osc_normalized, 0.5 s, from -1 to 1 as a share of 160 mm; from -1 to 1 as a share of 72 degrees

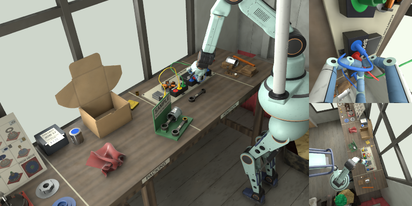R 449 157 66, 56 -33 -76, 66 -38 65, 2, tips 0 -6 129, 9 6 132, -9 5 132. Base. Camera -496 1326 947, 62 -53 -58, -70 -70 -11

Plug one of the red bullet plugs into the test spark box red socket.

[0.000, -0.002, 0.087, 0.000, 0.000, 0.000, 1.00, 0.000, 0.000, 0.000, 0.000, 0.000, 0.000, 0.000, 0.000, 0.000, 0.000, 0.000, 0.000]
